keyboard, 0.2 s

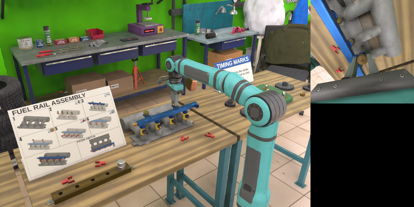R 97 667 1368, 0 100 0, -39 0 92, 28. Base. Camera 816, -1 44 90, 100 2 0

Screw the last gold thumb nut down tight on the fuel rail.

> d1 r1 z19
